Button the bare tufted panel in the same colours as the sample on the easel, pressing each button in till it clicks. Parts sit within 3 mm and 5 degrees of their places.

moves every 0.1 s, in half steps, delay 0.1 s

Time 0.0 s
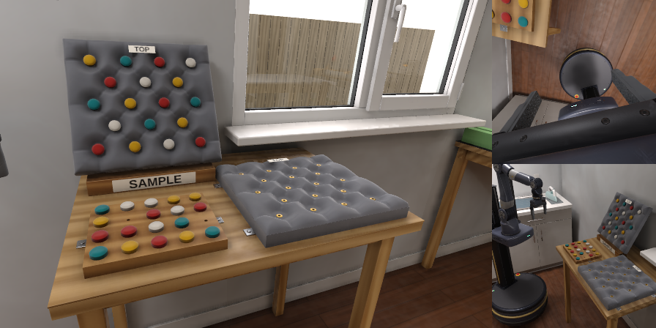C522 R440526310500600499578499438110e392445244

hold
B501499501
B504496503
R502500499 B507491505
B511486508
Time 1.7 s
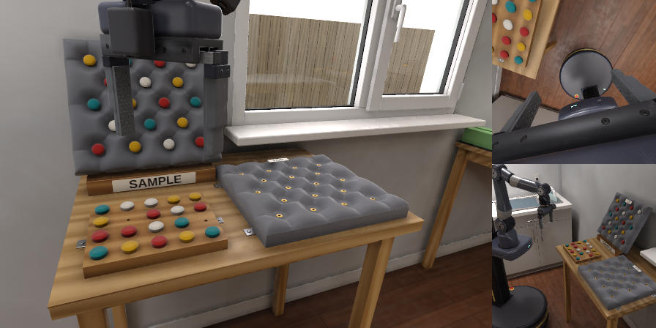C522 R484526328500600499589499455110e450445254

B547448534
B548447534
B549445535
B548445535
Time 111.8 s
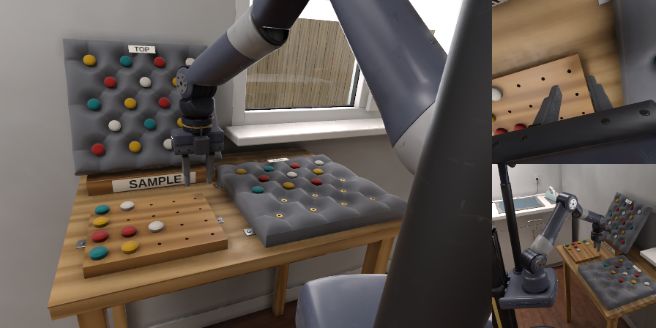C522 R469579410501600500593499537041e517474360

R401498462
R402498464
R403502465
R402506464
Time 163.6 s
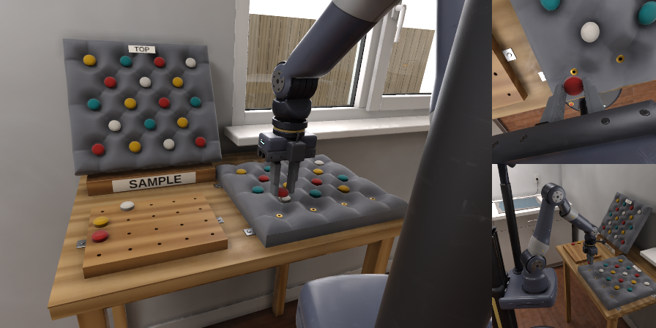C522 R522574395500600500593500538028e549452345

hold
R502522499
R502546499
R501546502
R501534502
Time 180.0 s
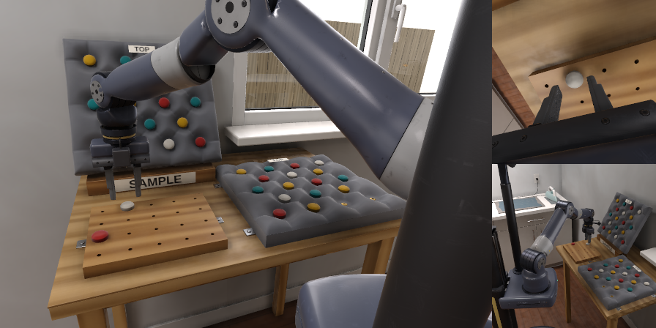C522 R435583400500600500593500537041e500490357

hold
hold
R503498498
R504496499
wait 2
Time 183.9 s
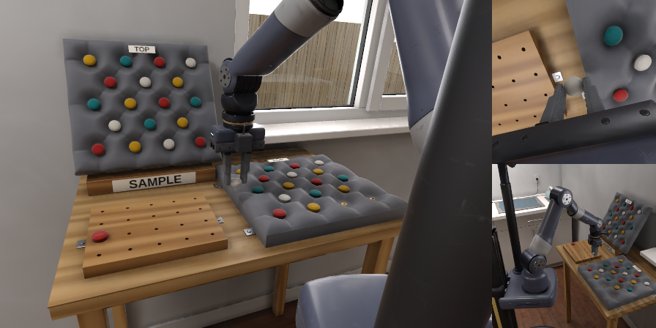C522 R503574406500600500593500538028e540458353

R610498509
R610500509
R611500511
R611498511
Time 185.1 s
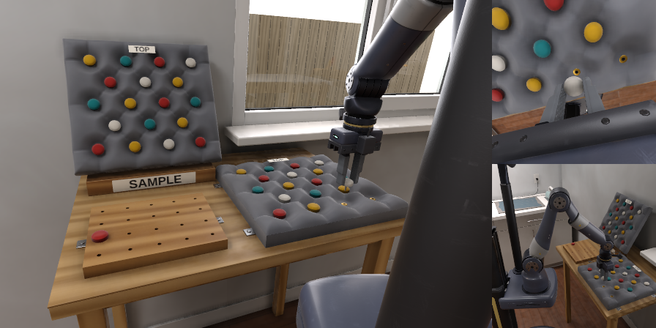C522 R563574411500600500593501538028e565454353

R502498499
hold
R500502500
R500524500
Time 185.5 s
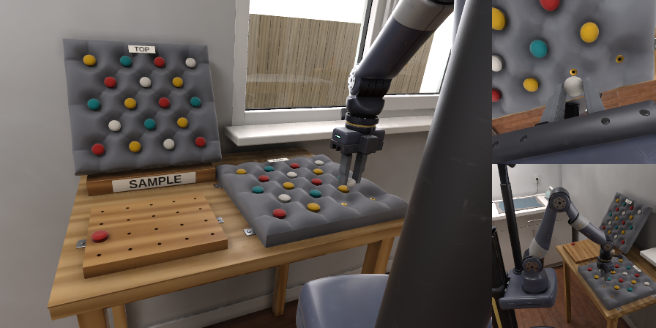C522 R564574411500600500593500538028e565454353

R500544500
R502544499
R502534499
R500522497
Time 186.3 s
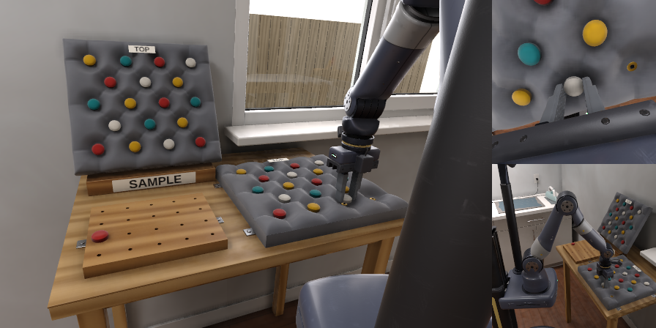C522 R563585411500600500593500538028e565458361

hold
R502500499500500500510
R502500499500500500506
hold
R500500500
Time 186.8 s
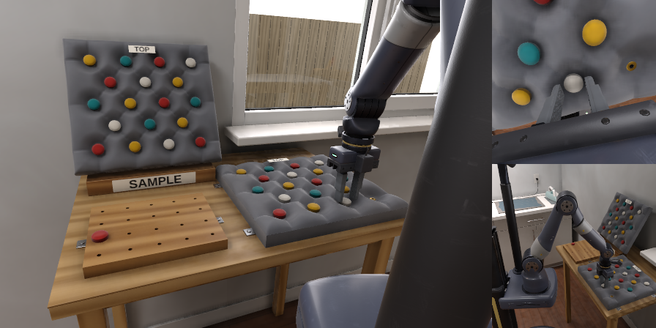C522 R563585411500600500593500538034e565458361

hold
R500496500
R500492500502500499466
R502492499
hold
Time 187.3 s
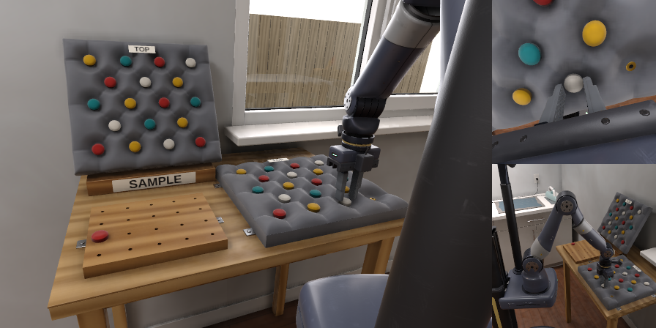C522 R563584412500600500593500538025e565458361

hold
hold
hold
hold
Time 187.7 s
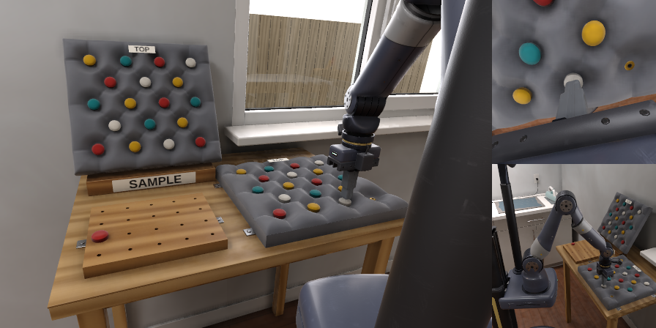C522 R563584411501600500593499538000e565457360

R500508500
R500514500
R502514499
R502514499
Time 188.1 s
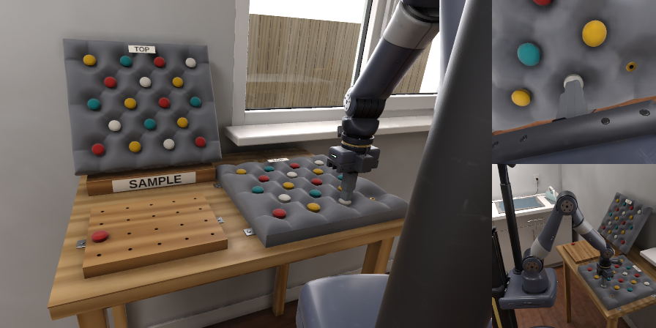C522 R563585412501600500593499538000e565458361

hold
hold
R500494497
R498476497500500500540
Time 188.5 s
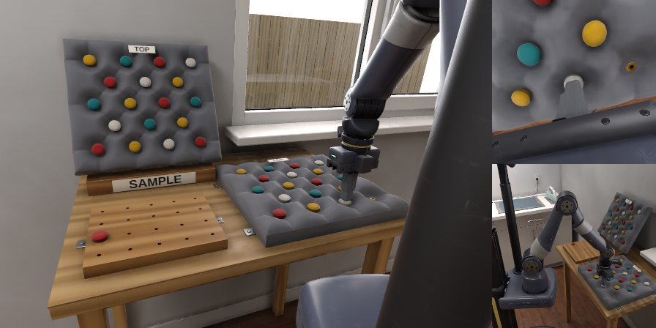C522 R563585411501600500593500538000e565458361

R480466493501500502540
R456472485501500502538
R430482478
R413490471
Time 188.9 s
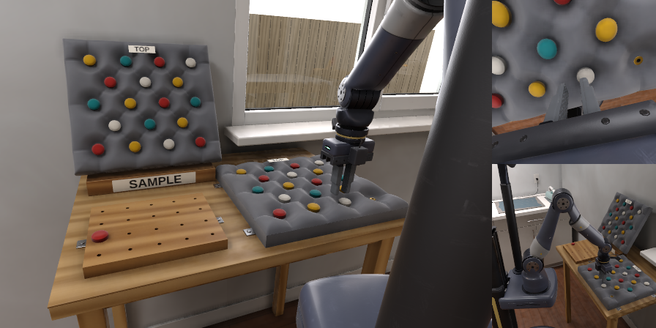C522 R557580410500600500593500538025e563455356

R402494467
R399498466498500501500
R399500466
R398500465
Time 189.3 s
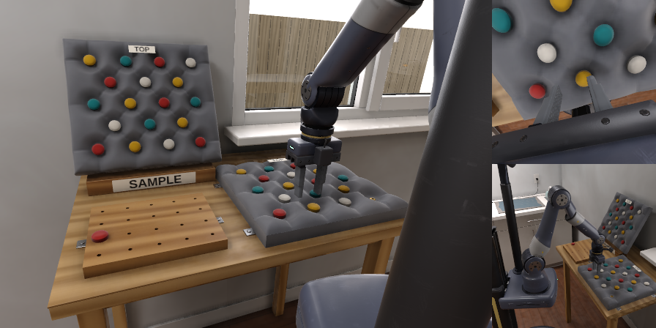C522 R535579403500600500593500538041e554454352

R399500466
R396498466
R399498466
R399500466
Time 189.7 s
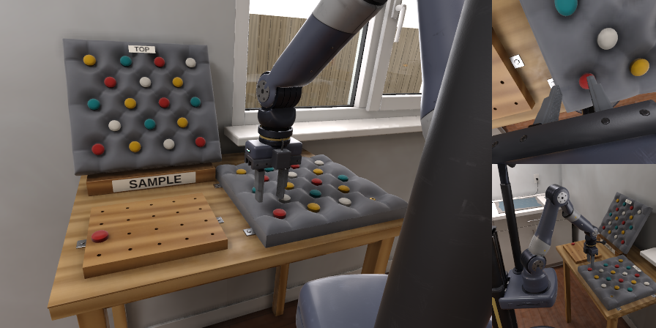C522 R510579395501600500593499538041e541456349

R397500467
R399498466
R399498466
R399500466
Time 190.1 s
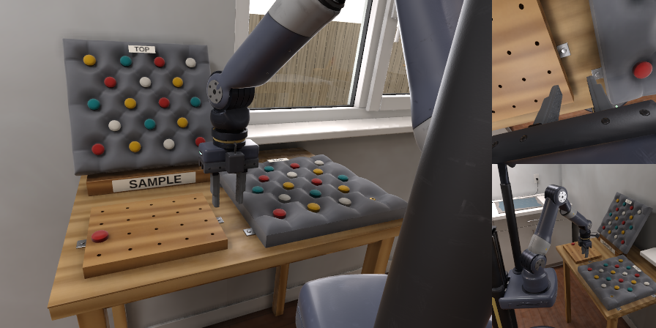C522 R487579388501600500593499538041e530459347

R399500466
R402498467
R399498466
R400498468
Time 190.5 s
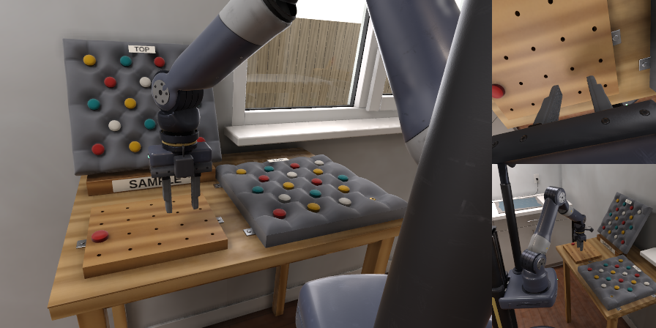C522 R467579381501600500593499538041e521463345

R400500468
R402504467
R406512469
R421516475
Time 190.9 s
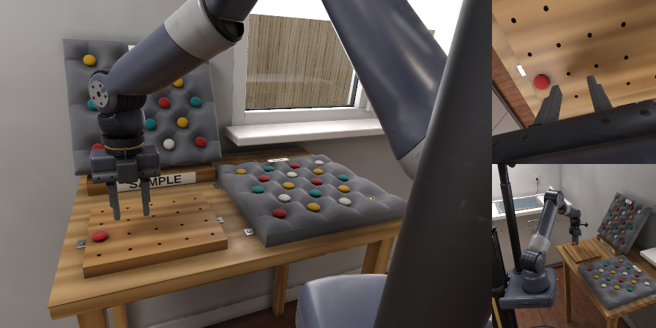C522 R445580374501600500593499538041e509471343

R443514481
R465510487
R482504493
hold
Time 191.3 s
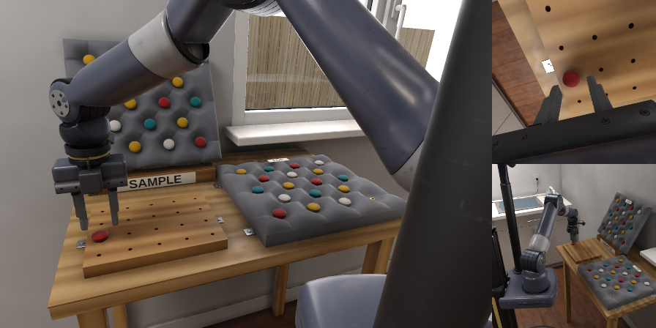C522 R433583371500600501593499537041e500480342

hold
hold
R503510500
R503522500
R503526500
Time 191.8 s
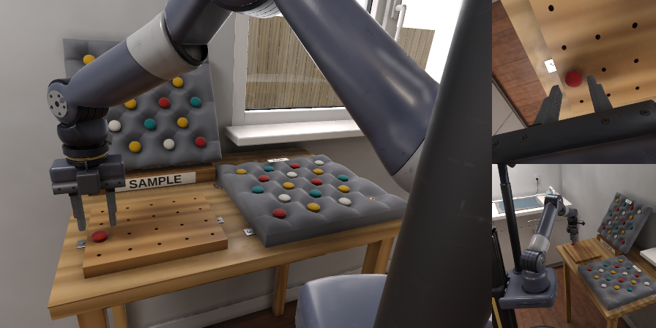C522 R433584371500600500593500538041e500480342

R502522499
R502516499
R502510499
hold
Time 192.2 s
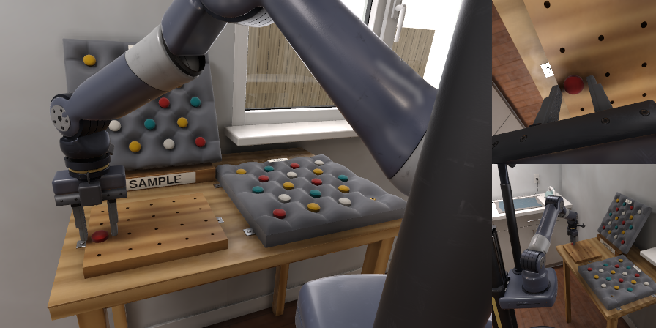C522 R433589371500600500593500538041e498482343

hold
R502498499500500500480
hold
hold
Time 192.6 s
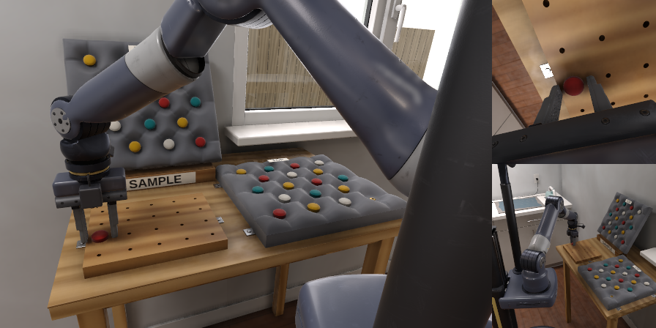C522 R433589370500600500593500538036e498483343

R503498500
hold
hold
R502496499
R502484499
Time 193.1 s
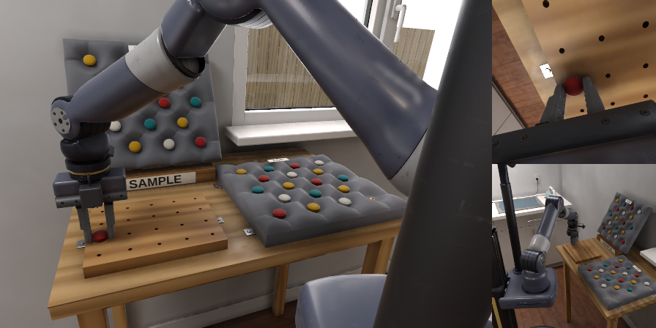C522 R433589371500600500593500538028e498483343

R502470499
R502454499
R506444501
R523450507
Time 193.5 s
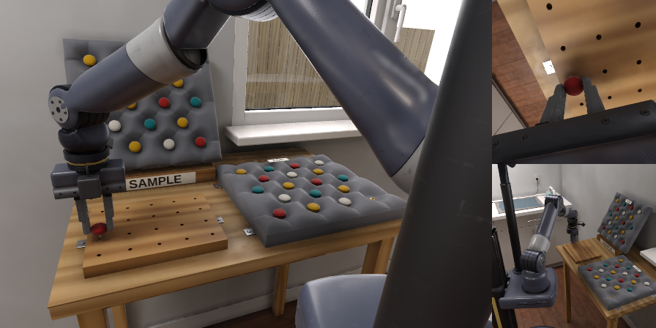C522 R433584371500600500593500538028e500480342

R547460515
R570474522
R589484528
R600492532
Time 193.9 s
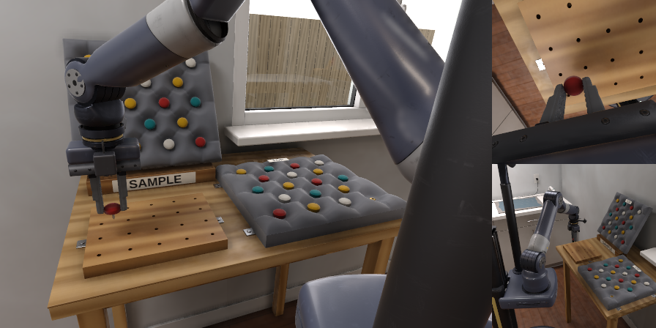C522 R445575374500600500593500538028e511469342

R603496533
R603500533
R603500533
R603498533
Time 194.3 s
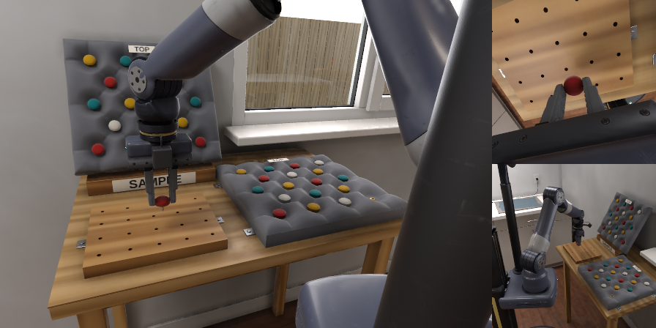C522 R467574381500600500593500538028e523461344

R604498534
R604500534
R603500533
R603498533
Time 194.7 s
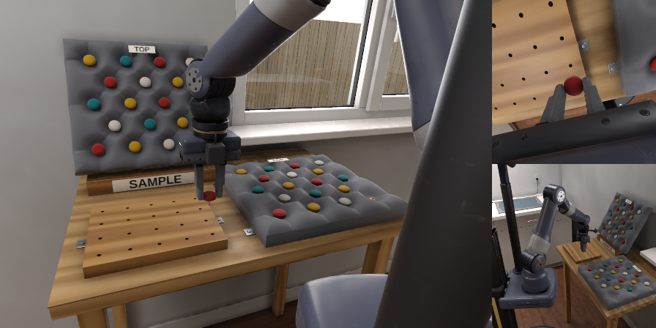C522 R486574388500600500593500538028e532458345

R603498533
R603500533
R605500533
R605500533
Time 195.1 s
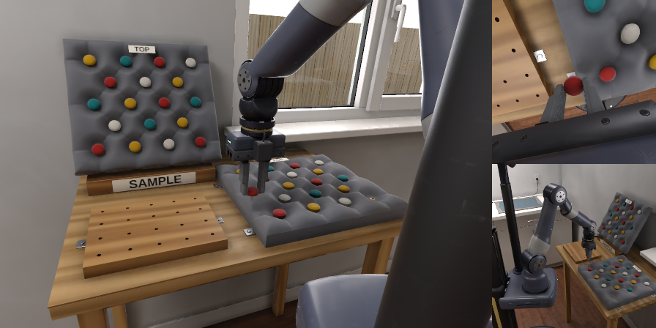C522 R511574396500600500593500538028e545454347

R604498534
R604498534
R603498533
R604500534
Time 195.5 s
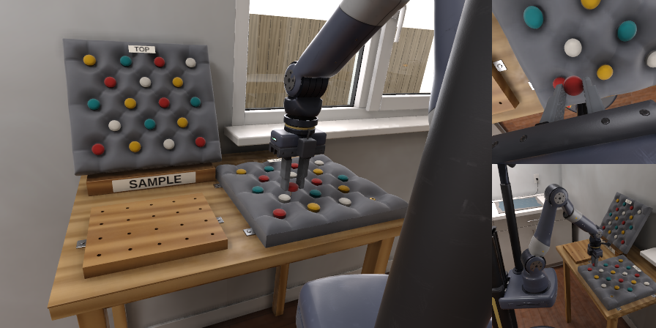C522 R534574403499600500593501538028e555453350

R601500534
R603498533
R603498533
R604500534
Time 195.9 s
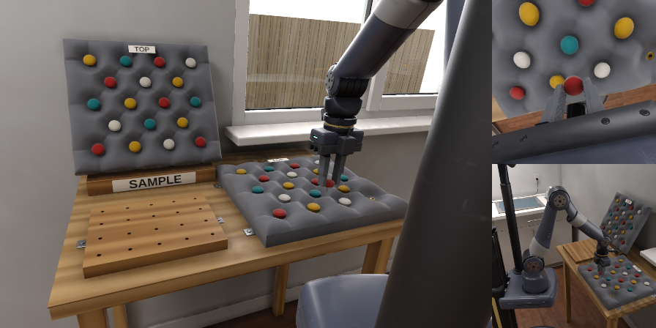C522 R556574410499600500593501538028e563454353

R601500534
R594498531502500499500
R583498527
R562498518
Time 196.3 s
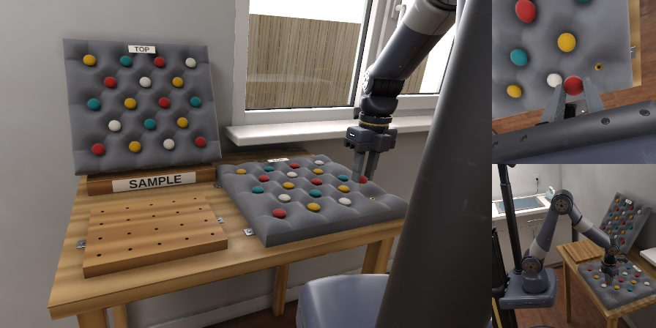C522 R575574417499600500593501538028e570456357

R540500513
R519500505
hold
hold
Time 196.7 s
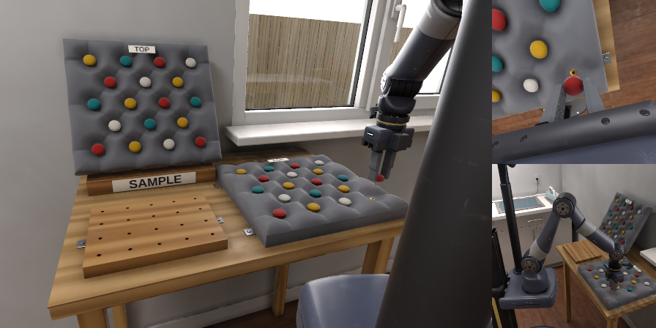C522 R585574420500600500593500538028e574457359

hold
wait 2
R499500498
R496500498
hold
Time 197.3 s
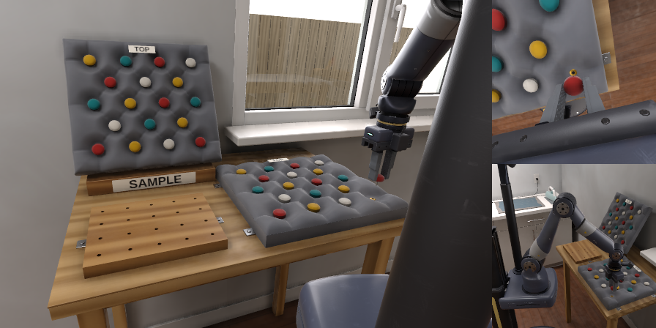C522 R584574420500600500593500538028e574457359

hold
R502498499
R502502499
R503522498
R502542496
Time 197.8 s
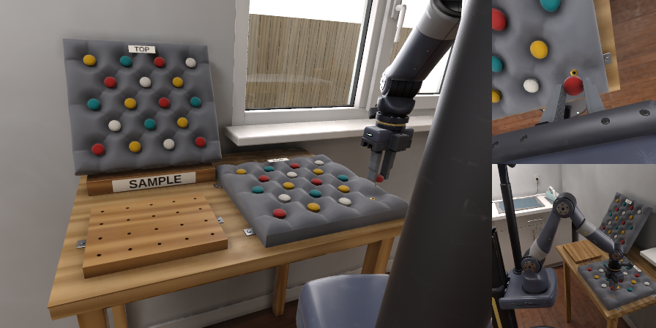C522 R584576420500600500593500538028e574458360

R500544497
R502534499
R502522499
R502516499
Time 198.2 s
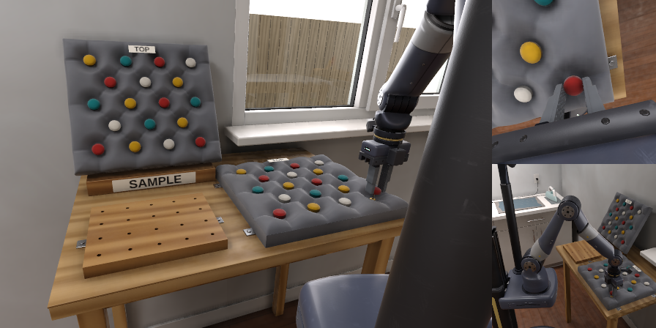C522 R584584419500600500593501538028e575461365

hold
R500502500
hold
hold
R502498499500500500510
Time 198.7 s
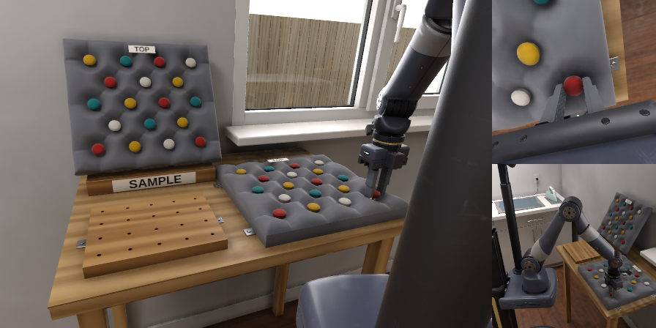C522 R584585420500600500593500538028e575462366

R502498499500500500506
hold
hold
R499498498
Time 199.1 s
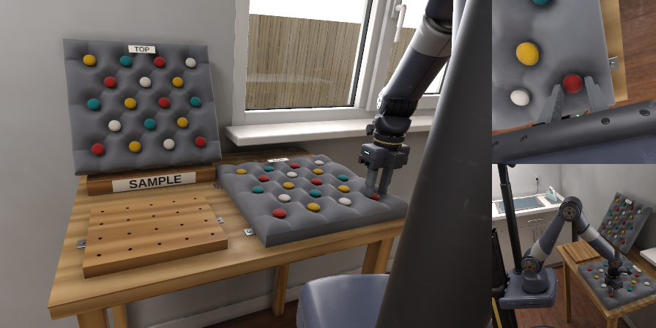C522 R585585420500600500593500538034e575462366

R499494498
R500492497500500500466
R502494499
hold
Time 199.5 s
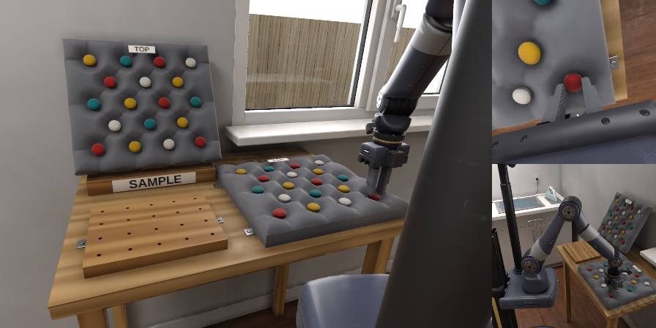C522 R584584419500600500593500538021e575461365

hold
hold
hold
hold
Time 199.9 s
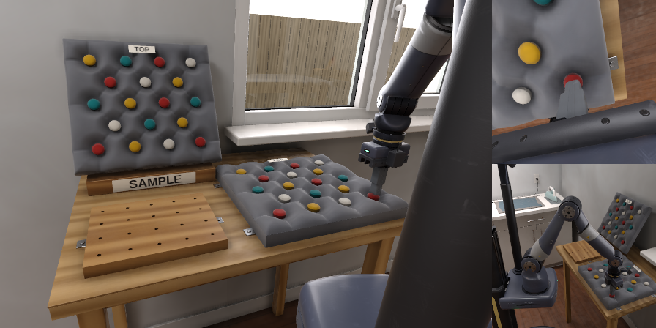C522 R584584420500600500593500538000e575461365

R500506497
R500514497
R500514500
R500514500
hold
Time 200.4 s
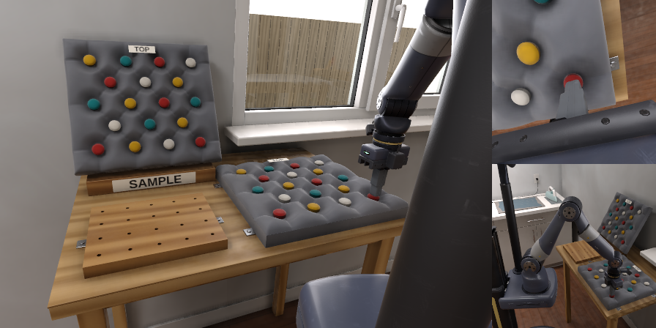C522 R584585419500600500593500538000e575462366

hold
R500492500
R500466497500500500540
R504430489502500499540
R509408478500500500540
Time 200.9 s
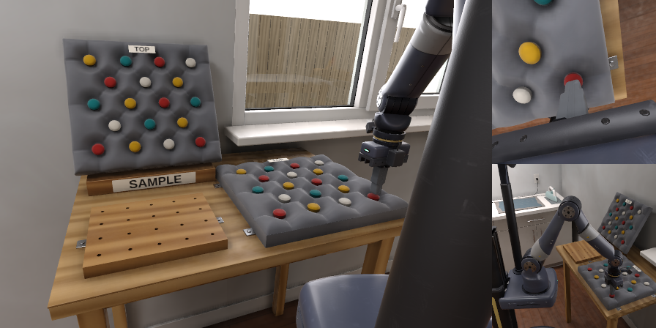C522 R584582420500600499593500538000e575460364

R513402465501500502540
R517406457501500502540
R521416449500500500540
R521430449499500498540
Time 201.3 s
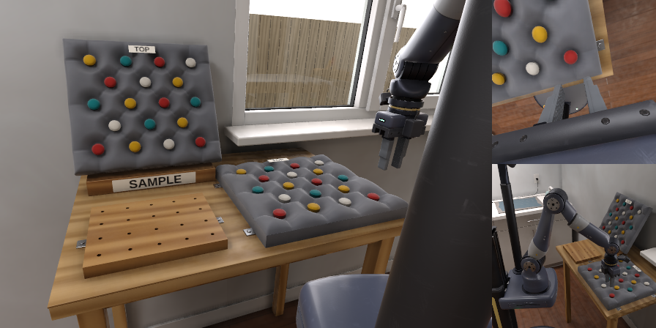C522 R588560412500600501593500538041e573450342

R517448457499500498540
R511468469498500501540
R506486485498500501540
R502494496500500500538
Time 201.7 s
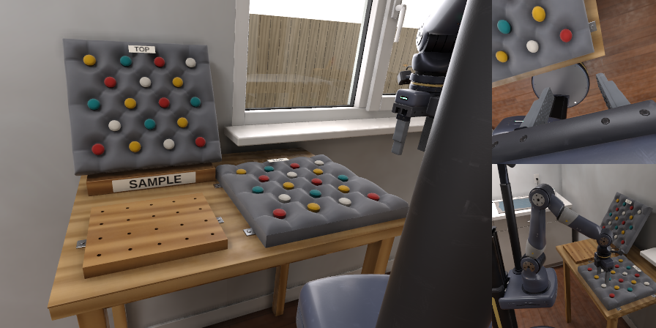C522 R591550403500600500593500538077e571447333

hold
R500500500
hold
hold
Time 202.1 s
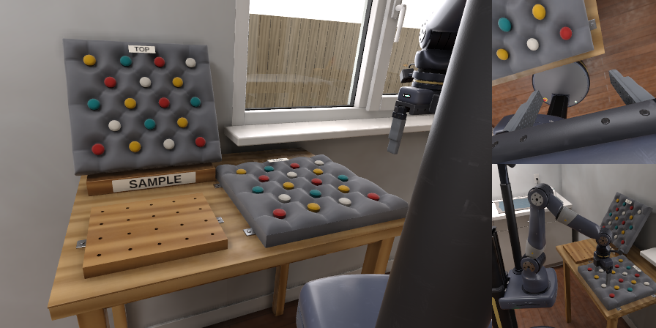C522 R591549403500600500593500538108e571447333

R503500500
hold
hold
R500500500
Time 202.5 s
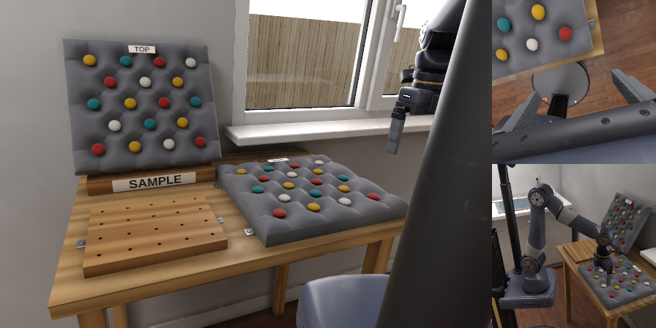C522 R591550403500600500593500538110e571447333

hold
hold
hold
hold
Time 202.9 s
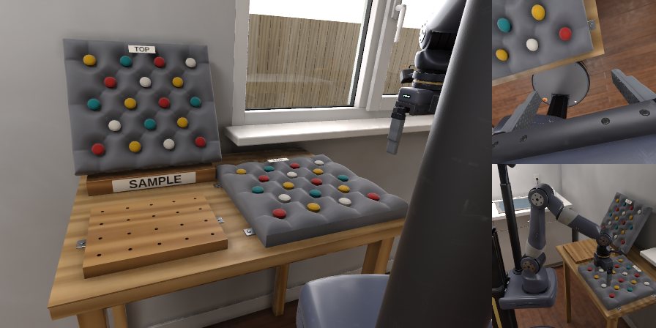C522 R591550404500600500593500538110e572447333

hold
hold
hold
hold
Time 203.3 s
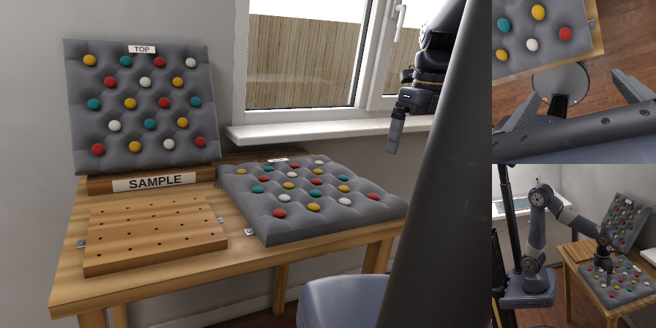C522 R591550404500600500593500538110e572447333

done
